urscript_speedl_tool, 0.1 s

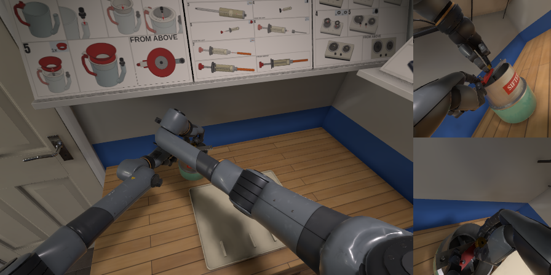R -58 572 611, -1 100 0, 60 1 80, 21, tips 16 28 123, 25 65 125, 6 66 124, -13 40 60. L -146 623 558, 21 88 41, -40 47 -79, 0, tips 35 -77 94, 30 -110 121, 6 -40 65, -13 -37 60. Base. Camera 743, 0 66 75, 100 0 0

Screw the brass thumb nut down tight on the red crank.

speedl(in_tool([0.002, -0.003, -0.009, -0.02, 0.01, -1.58]), a=5) # right
rq_move(190) # right
set_thumb([0.000, 0.000, 0.000]) # right
set_index([0.000, 0.000, 0.000]) # right
set_middle([0.000, 0.013, 0.001]) # right
set_ring([0.000, 0.000, 0.000]) # right
speedl(in_tool([0.000, 0.000, 0.000, 0.00, 0.00, 0.00]), a=5) # left
rq_move(255) # left
set_thumb([0.000, 0.000, 0.000]) # left
set_index([0.000, 0.000, 0.000]) # left
set_middle([0.000, 0.000, 0.000]) # left
set_ring([0.000, 0.000, 0.000]) # left
set_base([0.000, 0.000, 0.00])
